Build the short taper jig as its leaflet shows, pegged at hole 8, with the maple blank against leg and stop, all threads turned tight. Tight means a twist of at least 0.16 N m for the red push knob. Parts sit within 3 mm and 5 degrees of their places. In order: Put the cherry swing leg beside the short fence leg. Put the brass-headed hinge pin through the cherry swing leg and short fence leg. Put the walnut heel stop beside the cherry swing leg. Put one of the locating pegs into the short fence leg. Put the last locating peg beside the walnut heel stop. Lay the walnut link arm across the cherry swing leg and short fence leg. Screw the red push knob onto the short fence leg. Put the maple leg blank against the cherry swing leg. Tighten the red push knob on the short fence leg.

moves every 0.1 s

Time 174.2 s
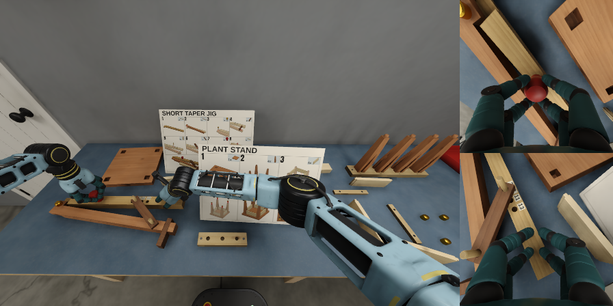C545 R438638329448582525544500590005t519489631i519510631m481512632r481488631e539581293 L370634330500600500568500573016t519515630i519483630m481493631r481507630e374558257 E500545

Rr500498501 L499499501500570500500i500514495
Rm500501501 L499499501500574500500
L500499501500575500500
L500499501500575500500
L500499501500576500500
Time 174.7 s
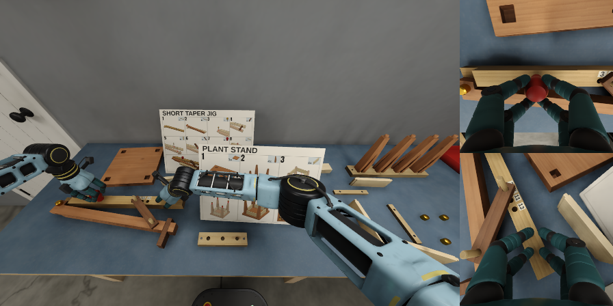C545 R439638330449582526544500590005t519489631i519510631m481512632r481488631e539581293 L370635330499600500599500486016t520515630i519483630m481493630r481507630e374558256 E500545

Rr500499501 L501499501500576500500
L501498501500576500500e500499502
Rm500500501 L502498501500576499500
L502498501499576500500
L503499500499576500500
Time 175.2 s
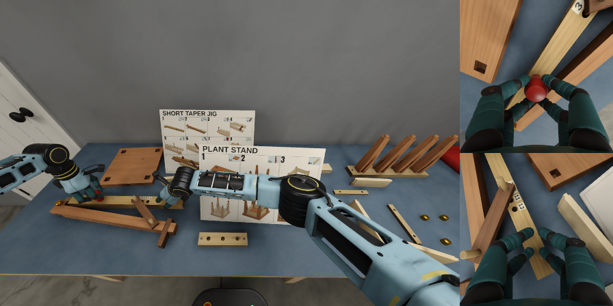C545 R439639329449582525544500590005t519489631i519510631m481512632r481488631e540581293 L370635330500600500541500409015t520515630i519483631m481493631r481507630e374558256 E500545

Rm500499500 L503499500500576500500
Rr500500501 L504498500500576500500
L504498500500576500500
L504498500499576500500e500498503
L504498500499576500500e501498503
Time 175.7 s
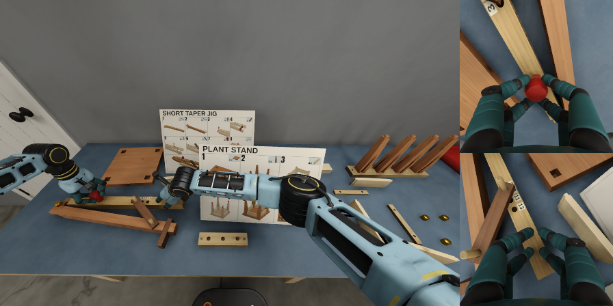C545 R439638329449582525544500590005t519489631i519510631m481512632r481488631e540581293 L370634330500600500446500416015t520515630i519483631m481493631r481507630e374558256 E500545

Rr500500501 L503498500499576500500e501499503
Rr500500501 L503498499500576500500
Rm500498500r500501500 L503498499500576500500
L502498499500576500500
L502498499500576500500
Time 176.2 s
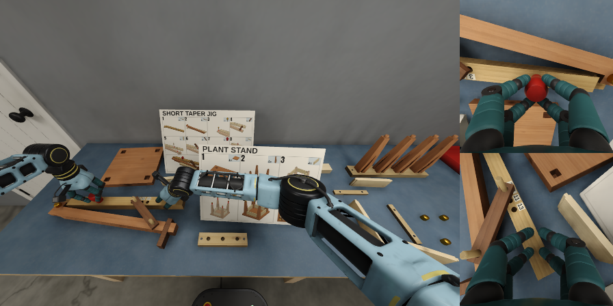C545 R439639329449582525544500590005t519489631i519510631m481512631r481488631e540581293 L370635330500600500400500501015t520515630i519484631m481493631r481507630e374558256 E500545

Rm500498499 L502498500500576500500
L501498500500576500500
L501498500500575500500t499492497i501514494r501487494e500498502
Rr500501500 L500498500500574500500
L500498500500572500500
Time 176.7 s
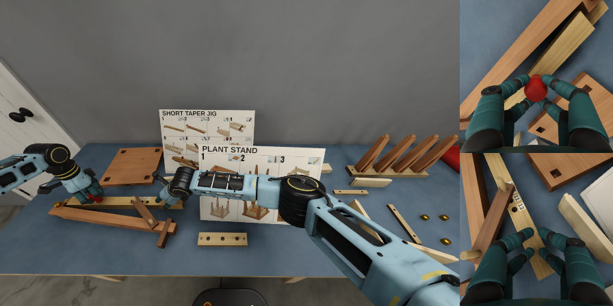C545 R438639329448582525544500590005t519489631i519510631m481511631r481489631e539581293 L370635330500600500448500585015t520515630i519483631m481493631r481507630e374558256 E500545

L499498500500554500500
L499498500501533500500
hold
hold
hold
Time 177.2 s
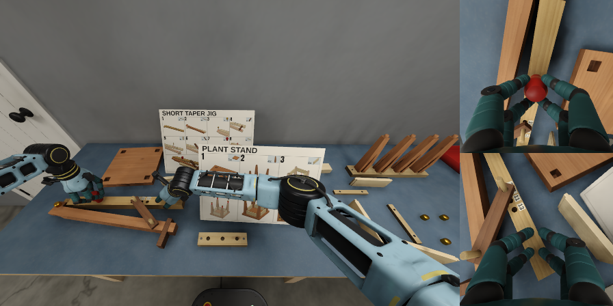C545 R438639329448582525544500590005t519489631i519510631m481511631r481489631e539581293 L370635330500600500484500599015t520515630i519483631m481493631r481507630e374558256 E500545

Rm500499501 L499498500500500501500i501515494m501512494r501488494
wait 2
Lt499494498i501512496m501510496r501490496
Rr500502500 Lt500498499i500505498m500504498r500496498
Lt500501500i500499500m500499500r500501500
Lt500503500i500497500m500497500r500503500
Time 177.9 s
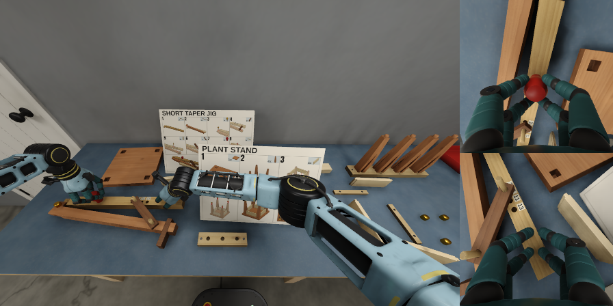C545 R438638329448582525544500590005t519489631i519510631m481510631r481488631e539581293 L370635330500600500484500599018t520516630i519481631m481491631r481508631e374558256 E500545

Rm500501500 Lt500505500i500496500m500495500r500505500
Lt499507501i500494500m500487500r500514500
Lt499504501i500495500m500486500r500515500
Rm500501501r500502500 Lt499500501i500499500m500488499r500512500
Li500503500m500496499r500504500
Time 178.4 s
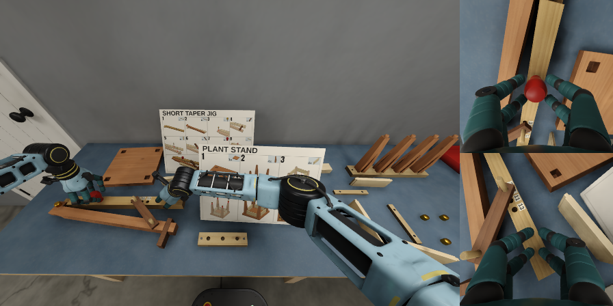C545 R438639329448582525544500590005t519489631i519510631m481511631r481489631e539581293 L370634330500600500484500599029t519521631i519476631m481476631r481523631e374558256 E500545

Lt500499500m500501500r500499500
hold
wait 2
Lt500498500i500502500m500502500r500498500
Lt500495498i500507498m500507498r500493498
Lt500498500i500502500m500502500r500498500
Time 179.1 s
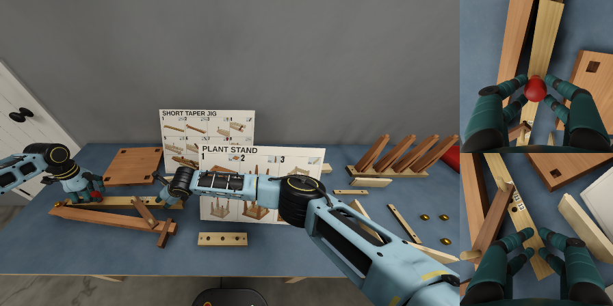C545 R438638329448582525544500590005t519489631i519510631m481511631r481489631e539581293 L370634330500600500484500599021t519519631i519481631m481480631r481519631e374558256 E500545

Lt500496499i500507498m500507498r500494498
L500499500500490500500t500502501i500499501m500499501r500502501
Rm500501501r500502501 L500499500500469500500r500502501
L501499500500448500500i500498501m500497501
L501500500500435500500
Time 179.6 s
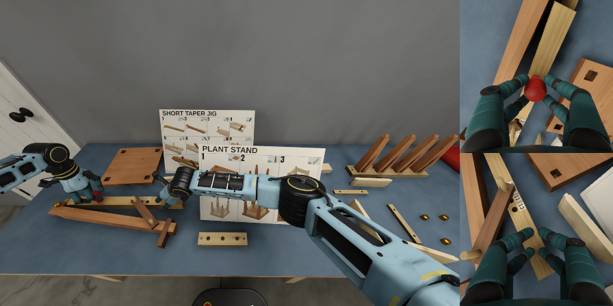C545 R438638329448582525544500590005t519489631i519510631m481511631r481489631e539581293 L370634330500600500460500592022t519519631i519481631m481481631r481519631e374558256 E500545

L501500500500429500500i500499500
Rr500501500 L501500500500427500500e500498501
L501500500500426500500i500500499
L501500500500426500500i500501500
L500500500500426500500
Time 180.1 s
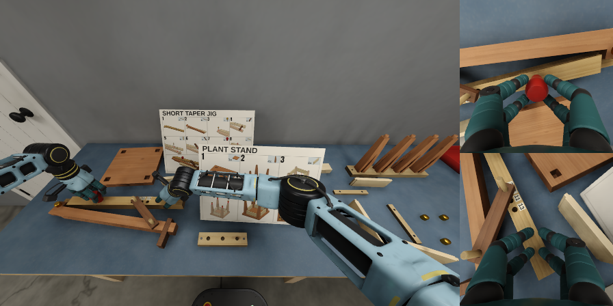C545 R438638329448582525544500590005t519489631i519510631m481511631r481489631e539581293 L370634330500600500402500518022t519519631i519481631m481481631r481519631e374558257 E500545

L500500500500426500500
L500499500500426500500
L501500500500426500500
L501500500500426500500
Rr500501499 L501500500500426500500
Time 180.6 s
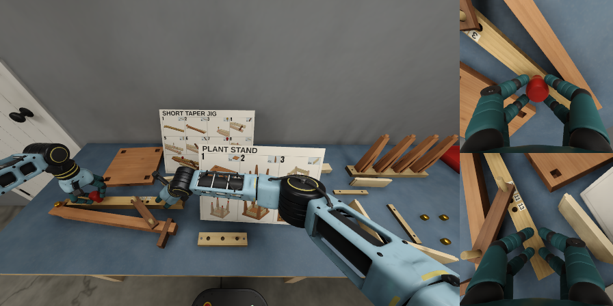C545 R438638329448582525544500590005t519489631i519510631m481511631r481489631e539581293 L370634330500600500431500427022t519520631i519481631m481481631r481519631e374558257 E500545

L501499500500435500500e500498501
L501500499500456500500
hold
Rm500502501
Lt500495500i500505500m500505500r500495500
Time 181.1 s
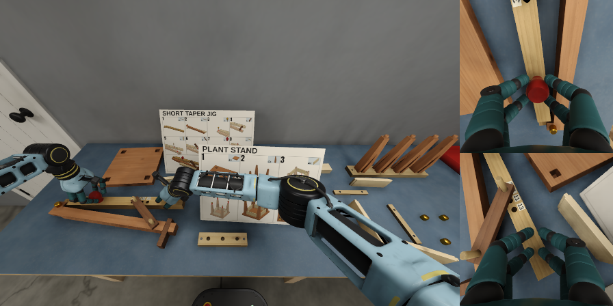C545 R438639329448582525544500590005t519489631i519510631m481510631r481488631e539581293 L370635330500600500482500402022t519519631i519481631m481481631r481519631e374558256 E500545

L500499500
Lt500495500i500505500m500505500r500498500
Rm500502501r500502500 Lt500500499i500505500m500505500r500501500
Lt500498499i500502499m500501499r500498499
Rm500503501 Lt500494498i500506497m500506498r500491497
Lt500490497i500511495m500510496r500485495
Lt500489496i500514494m500514494r500483494
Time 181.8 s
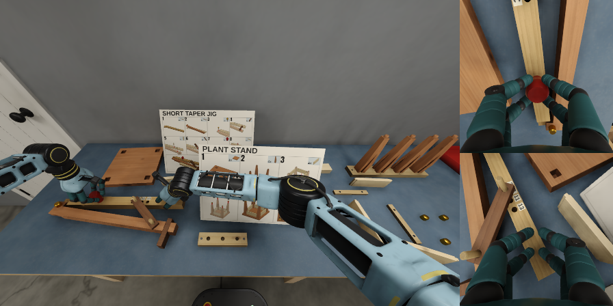C545 R438639329448582525544500590005t519489631i519510631m481511631r481489631e539581293 L370635330500600500483500402011t519515631i519487631m481486631r481515631e374558257 E500545

Rr500501501 L501499500500510500500r500485494
L501499500500531500500
Rm500502502 L501499500500551500500t499494498i500511496m500511496r500488496
L501499500500565500500t499495498i500509496m500508496r500490496
L501499500500571500500t499494498i500510496m500510496r500488496
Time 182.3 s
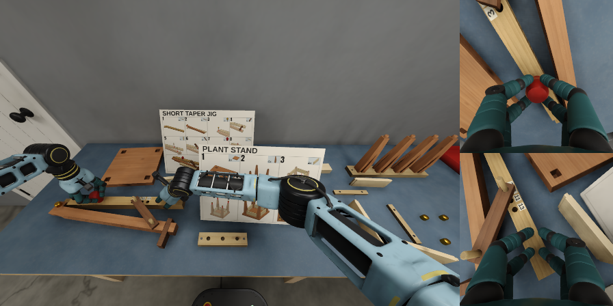C545 R438639329448582525544500590005t519489631i519510631m481511631r481489631e539581293 L370635330500600500444500417008t520513630i519488631m481487630r481515631e374558257 E500545

L500499500500573500500t499493497i500512495m500512495r500487495
L500499501500574500500t499492497i500513494m500513495r500485494
L500499501500574500500e500498501
L500499501500574500500
L500499501500574500500
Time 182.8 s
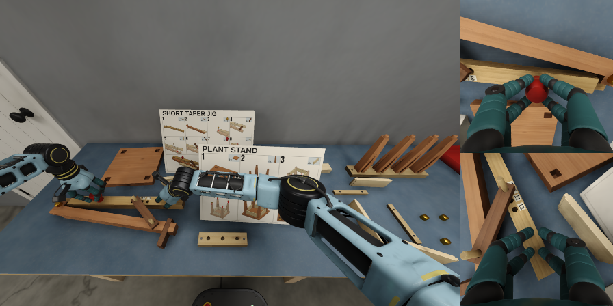C545 R438639329448582525544500590005t519489631i519510631m481511631r481489631e539581293 L370635330500600500400500502008t520512630i519488631m481487630r481514631e374558257 E500545

L501499500500574500500
L501499500500574500500
L501499500500574500500
Rr500499500 L501498500500574500500
Rm500503501 L501498500500564500500
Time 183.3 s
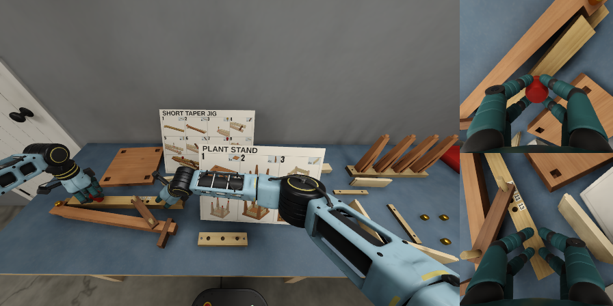C545 R439638329449582525544500590005t519489631i519510631m481511631r481489631e539581293 L370635330500600500447500585008t520512630i519488631m481487631r481514631e374558257 E500545

L501498501500544500500
Rm500503501
hold
Lt499494498i500512495m500512495r500488495
Lt499495498i500511496m500510496r500489496
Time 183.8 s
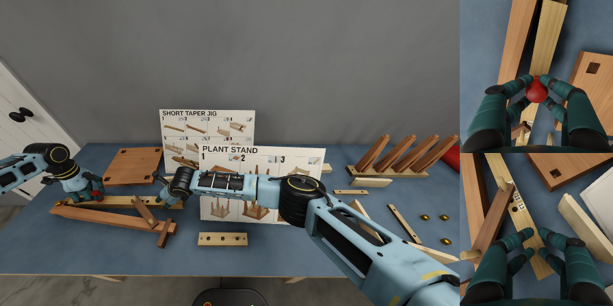C545 R439639329449582525544500590005t519489631i519510631m481511631r481489631e540581293 L370634330500600499483501598008t520512630i519488631m481487631r481514631e374559256 E500545

Lt499494498i500512495m500512495r500488495
Lt499495498i500511496m500511496r500489496
Lt499500499i500504498m500504498r500495498
Lt499506501i500495500m500496500r500503500
Rm500503502 Lt499508501i500492500m500493500r500506500
Lt499508501i500492500m500493500r500506500
L501500499i500493500r500505500
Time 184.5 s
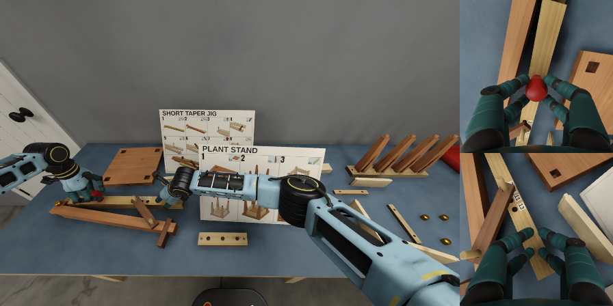C545 R438639329448582525544500590005t519489631i519510631m481511631r481489631e539581293 L370634330500600500483500598023t519520631i519481631m481481631r481519631e374558256 E500545

Rm500504502r500500501 Lt500501500i500497500m500498500r500502500
Li500500501
Li500501500
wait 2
R502497500 L501486500
R502486500t500494500i500506500m500510501r500493501 L501474499500498501500
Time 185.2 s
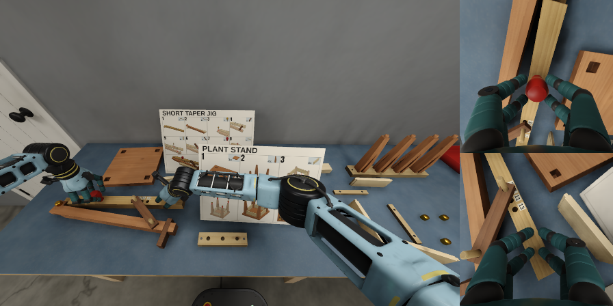C545 R438638329449582525544500590005t519489631i519510631m481511631r481489631e539581293 L370634330500600499483501598026t518521631i519479631m481479631r481521631e374558256 E500545

R501468500500499498500t500482500i500518500m500524500r500479500 L503469499500488502500
R501449499501499497500t500478500i500522500m500525499r500476499e500475510 L506471499499476504500
R501435498501498496500m500515499r500483499e497466512 L510476498498465506500e501493505
R502428499501497495500i500510500m500505499r500492499e497462511 L513479499497457507500
R505425502500496494500r500498500e496461509 L515483499495454507500
